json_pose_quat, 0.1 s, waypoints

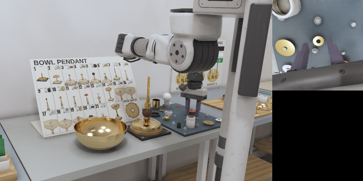R 257 -503 35, -1 2 -100, 94 -35 -2, 38. Base. Camera 179 738 425, 27 -93 -23, -96 -28 4
{"arm": {"position": [0.257, -0.503, 0.035], "rotation": [0.011, -0.820, -0.572, 0.001], "gripper": 0.038}, "base": [0.000, 0.000, 0.000]}

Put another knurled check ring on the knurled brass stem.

{"arm": {"position": [0.258, -0.505, 0.020], "rotation": [0.013, -0.820, -0.572, 0.000]}}
